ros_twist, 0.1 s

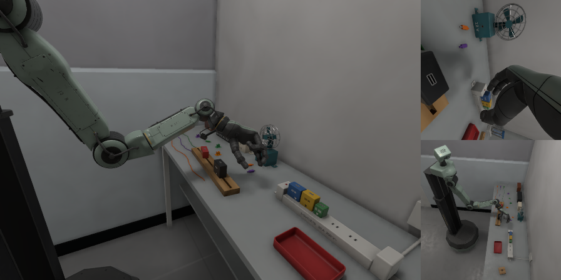R 713 28 963, 23 -74 -63, 95 33 -3, 53, tips 19 20 149, 31 92 150, 8 92 150, -13 48 80. Base. Camera 458 -574 1287, 15 92 -36, 99 -15 3

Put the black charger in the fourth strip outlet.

twist: {linear: {x: -0.164, y: 0.154, z: -0.009}, angular: {x: -0.05, y: -0.07, z: -0.14}}
gripper: {position: 0.054}
thumb: {thumb_x: 0.000, thumb_y: 0.000, thumb_z: 0.000}
index: {index_x: 0.000, index_y: 0.000, index_z: 0.000}
middle: {middle_x: 0.000, middle_y: 0.000, middle_z: 0.000}
ring: {ring_x: 0.000, ring_y: 0.000, ring_z: 0.000}
cmd_vel: {linear: {x: 0.000, y: 0.000}, angular: {z: 0.00}}
